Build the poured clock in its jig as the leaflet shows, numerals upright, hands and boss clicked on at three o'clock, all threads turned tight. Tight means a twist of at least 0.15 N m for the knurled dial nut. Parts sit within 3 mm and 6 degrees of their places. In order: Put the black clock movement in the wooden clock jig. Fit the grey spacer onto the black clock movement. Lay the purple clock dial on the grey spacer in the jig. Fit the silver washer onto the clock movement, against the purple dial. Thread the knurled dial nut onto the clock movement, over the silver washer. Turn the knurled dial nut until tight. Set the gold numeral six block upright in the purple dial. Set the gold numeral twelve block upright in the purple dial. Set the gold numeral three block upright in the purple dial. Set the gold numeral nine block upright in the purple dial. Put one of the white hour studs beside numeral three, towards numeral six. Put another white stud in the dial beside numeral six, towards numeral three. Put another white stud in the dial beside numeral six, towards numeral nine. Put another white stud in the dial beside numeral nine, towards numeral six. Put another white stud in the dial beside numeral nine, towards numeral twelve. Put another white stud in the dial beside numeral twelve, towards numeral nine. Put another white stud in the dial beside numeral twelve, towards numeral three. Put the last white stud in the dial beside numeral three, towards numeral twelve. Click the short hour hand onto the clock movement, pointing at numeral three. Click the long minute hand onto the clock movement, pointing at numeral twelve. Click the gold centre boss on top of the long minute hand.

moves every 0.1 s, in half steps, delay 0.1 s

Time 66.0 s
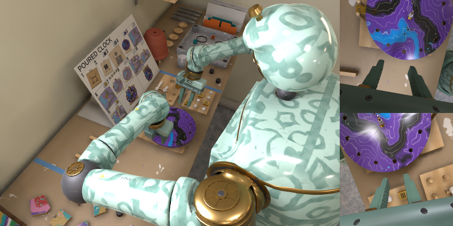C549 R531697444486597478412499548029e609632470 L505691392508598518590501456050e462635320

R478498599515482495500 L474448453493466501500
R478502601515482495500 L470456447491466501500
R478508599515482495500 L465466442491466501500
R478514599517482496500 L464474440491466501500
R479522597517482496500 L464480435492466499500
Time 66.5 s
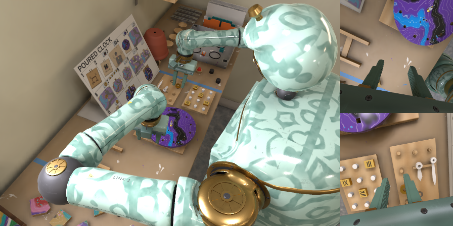C549 R525696471494599488405498532029e600632471 L497678379501599513599501486050e456621312

R480530589516482498500 L462484435492466499500
R487538562513486499500 L462490435490466498500e494484437
R494538534509492499500 L463496433490466498500
R498524514506496500500 L463502433492466499500
L464506435492466499500
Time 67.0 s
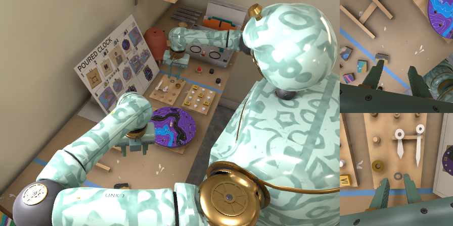C549 R521705490497600497402498519029e590637469 L487675362499600505598500517050e454614295

L470510451493474497500
L481514466494482498500
L492510484
hold
hold
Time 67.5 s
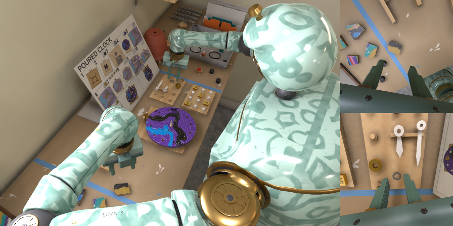C549 R521706491497600499402497518029e590637469 L480677351500600500593500538050e455614283

L500500500500498500500
hold
R500502500501502498500 L501498498500500500500
R500506500502502496500 L501498498
R498508499502502496500
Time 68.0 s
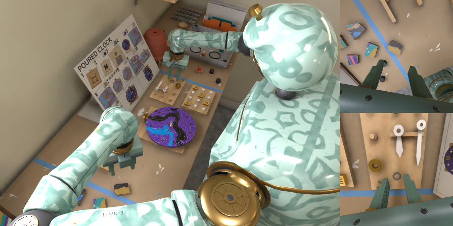C549 R521706491498600499402498519029e590637469 L480677351500600500592500538050e455614283

R498508499502502496500
R500510500
R500510500
R500510500
R500508500
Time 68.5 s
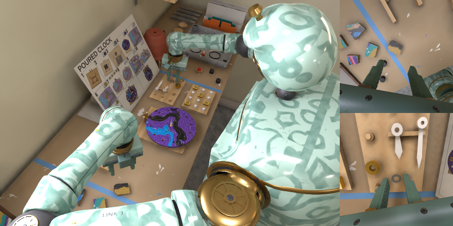C549 R521709491500600500402500520029e588638468 L480677351500600500592500538050e455614283

R501506498
R501504498
hold
R500498500
hold
hold
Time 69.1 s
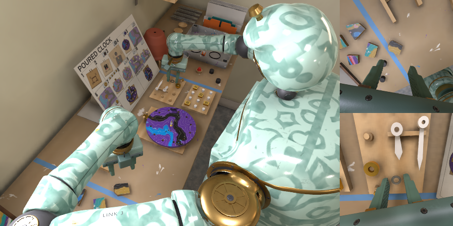C549 R520710491500600500402500520029e587639468 L480677351500600500592500538050e455614283

hold
hold
hold
R501500498500500500483
hold
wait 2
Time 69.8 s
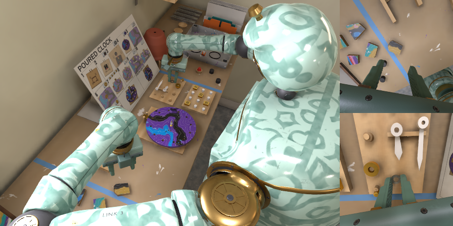C549 R520710491500600500402500520018e587639468 L480677351500600500592500538050e455614283

R502494501
R502480501500500500493
R500462494500500500504
R498442478
R498430458
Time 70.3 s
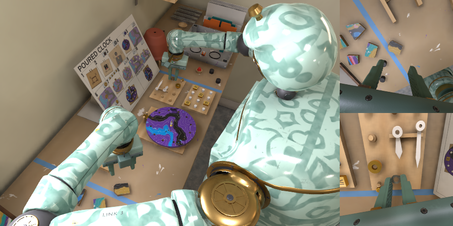C549 R521705490500600500402500520018e589637469 L480677351500600500592500538050e455614283

R499434435
R498444415
R499458404
R497468397
R498476395
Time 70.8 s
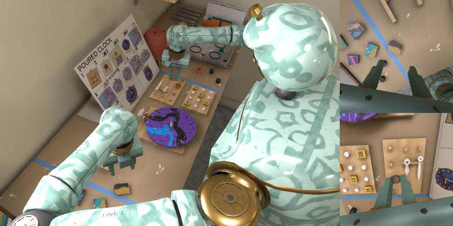C549 R520690470500600501402500520018e593631471 L480677351500600500592500538050e455614283

R496480394
R497488393
R497492393
R498498391
R498504391
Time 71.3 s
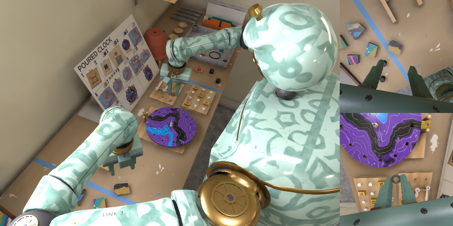C549 R519686441500600501402500520018e586631470 L480677351500600500592500538050e455614283

R499508393497498501500
R499516404
R499524430
R501524457
R501514481
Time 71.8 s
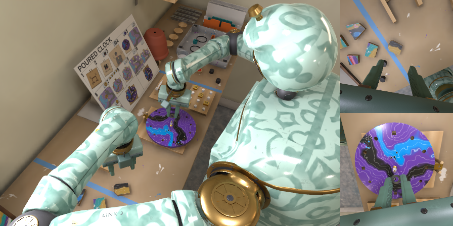C549 R518690417500600500402500519018e573635466 L480677351500600500592500538050e455614283

hold
hold
hold
R500502500
R501508503
R501510503
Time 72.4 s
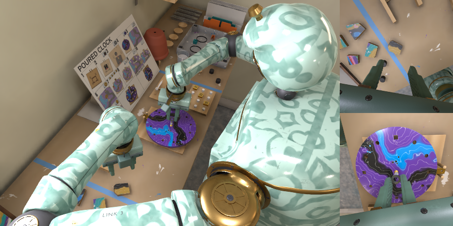C549 R518692416500600500402500519018e572636465 L480677351500600500592500538050e455614283

R502510501
R500508500
R500510500
R500510500
R503510499
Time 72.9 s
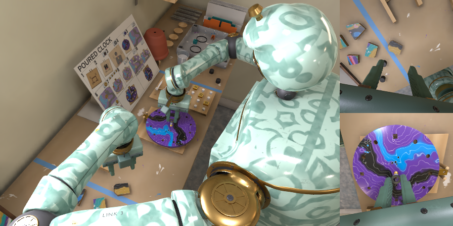C549 R518695416500600500402500519018e573638464 L480677351500600500592500538050e455614283

R501510498
R500510500
R500510500
R502510501
R503510499
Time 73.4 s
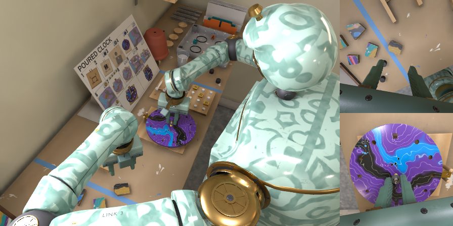C549 R518698416500600500402500519018e573640464 L480677351500600500592500538050e455614283

R501508498
R500508500
R500510500
R501512498
R501510498
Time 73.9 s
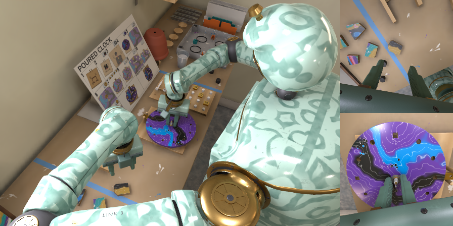C549 R518700417500600500402500519018e574642463 L480677351500600500592500538050e455614283

R501506498
R500498500
hold
R501500498
hold
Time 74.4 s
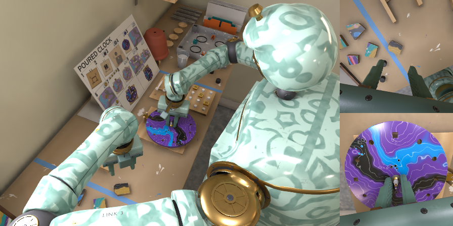C549 R518701417500600500402500519018e574642463 L480677351500600500592500538050e455614283

hold
hold
R501500498500500500513
hold
R500500500
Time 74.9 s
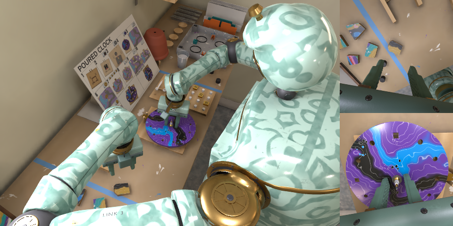C549 R518701416500600500402500519031e574642463 L480677351500600500592500538050e455614283

hold
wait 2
R500486500
R500472500
R500462500
R501456503500498500504
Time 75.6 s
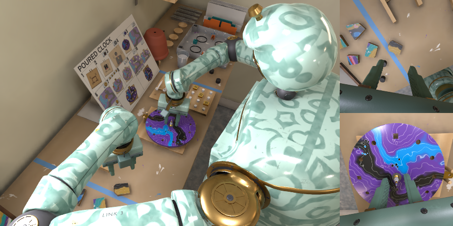C549 R518698416500600500402500519031e573640463 L480677351500600500592500538050e455614283

R504462517500486500500
R505474535501472498500
R509482558501454498500
R511486578503442499500
R515492590502434501500
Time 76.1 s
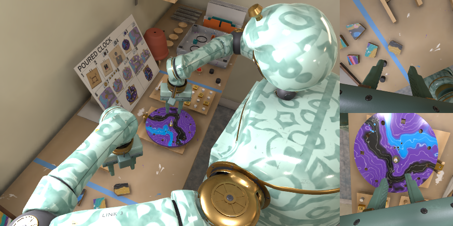C549 R519690426500600500400500493035e577635467 L480677351500600500592500538050e455614283

R513496599502428501500
R514500601502428501500
R514504601502426501500
R513508599502426501500
R514512597502426501500
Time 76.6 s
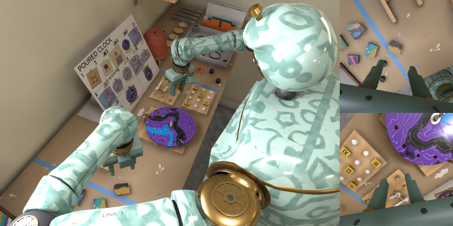C549 R523690453499600501427500432035e593633471 L480677351500600500592500538050e455614283

R514520597502428501500
R514526592502430501500
R512532576502436501500
R509536558502448501500
R505534535502464501500
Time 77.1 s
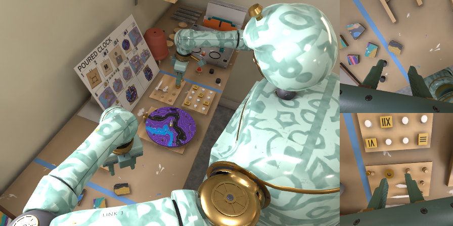C549 R527697477497600501481500402035e600635470 L480677351500600500592500538050e455614283

R501530513501480503500
R499518502501490503500
hold
hold
hold
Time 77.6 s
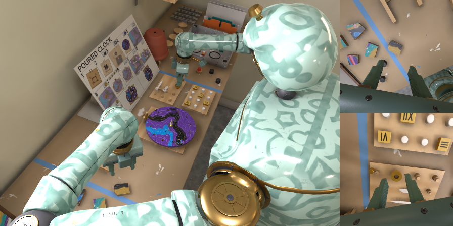C549 R527702480496600501495501400035e601638469 L480677351500600500592500538050e455614283

R500510500500500496500
R500522500498500490500
R499526497
R499522497
R502512501
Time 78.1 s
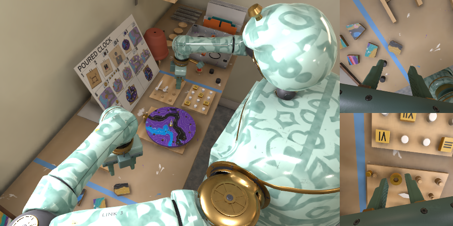C549 R527706480500600500495500400035e598639468 L480677351500600500592500538050e455614283

hold
hold
R501500498500500500482
hold
hold
R500498500
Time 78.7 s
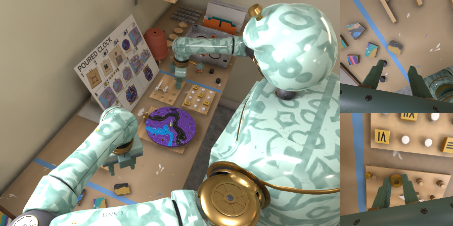C549 R527708480500600500495500400022e597640468 L480677351500600500592500538050e455614283

R500496500
R500482500500500500493
R500466496500500500504
R498448480500494500500
R495434461500488500500
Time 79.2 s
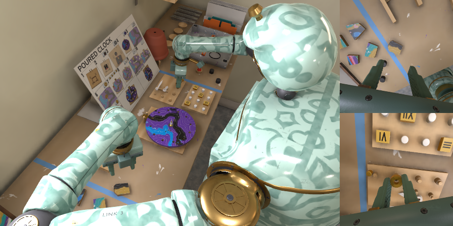C549 R527704480500600500495500400022e598639469 L480677351500600500592500538050e455614283

R492438436500484500500
R490450414498482499500
R489464402498482499500
R486472399498482499500
R486480397498482499500
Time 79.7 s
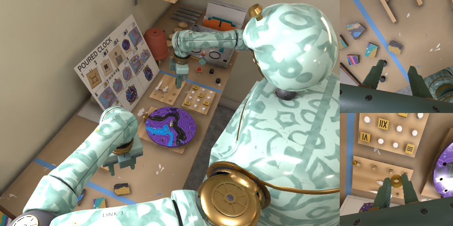C549 R524690461500600500510500400022e597634470 L480677351500600500592500538050e455614283

R488488393498482499500
R486494392500482500500
R485498394500482500500
R488504393498480499500
R489512400498482499500
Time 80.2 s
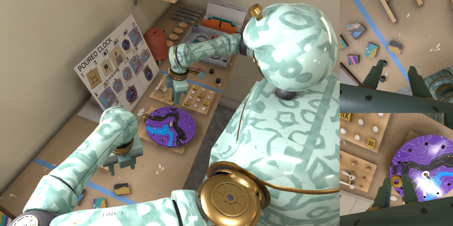C549 R520687433500600501526501404022e584637468 L480677351500600500592500538050e455614283

R492520425500486500500
R494524452500492500500e475530477
R498516478e493522486
hold
hold
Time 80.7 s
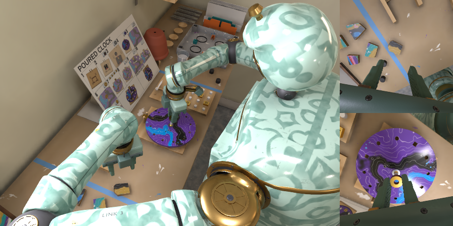C549 R518692416500600500536500407022e573643462 L480677351500600500592500538050e455614283

R500498500500498500500
hold
hold
hold
R500504500
R499508502
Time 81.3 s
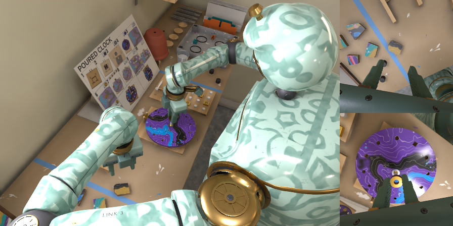C549 R518692416500600500537500407022e573643462 L480677351500600500592500538050e455614283

R499510502
R500510500
R501510498
R501510498
R502510501
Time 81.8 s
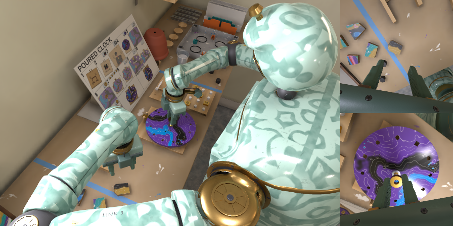C549 R518694416500600500537500407022e574644462 L480677351500600500592500538050e455614283

R502510501
R500510500
R501510498
R501510498
R500510500
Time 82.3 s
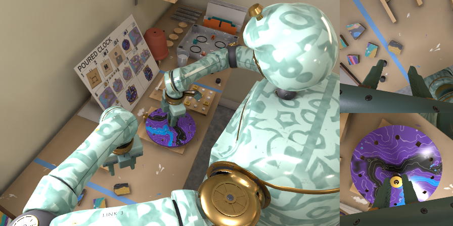C549 R518697416500600500537500407022e575646461 L480677351500600500592500538050e455614283

R502510501
R500508500
R500504500
R500498500
hold
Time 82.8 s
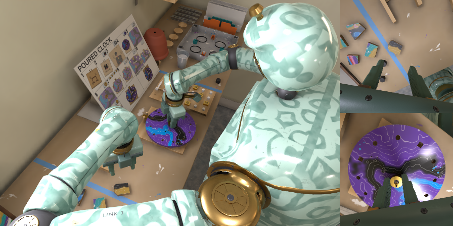C549 R518700416500600501537500407022e575648460 L480677351500600500592500538050e455614283

hold
hold
hold
hold
R501500498499546502507
R501500498499592502500
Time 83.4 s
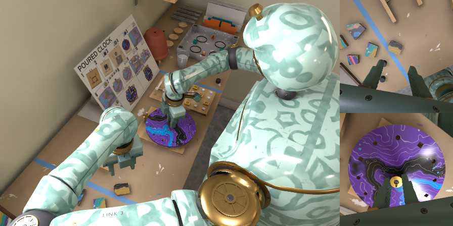C549 R518700416500600500533500406022e575648460 L480677351500600500592500538050e455614283

R501500498500608500500
R501500498500608500500
R500500500500606500500
R500500500500608500500
R500500500502608501500e497496501
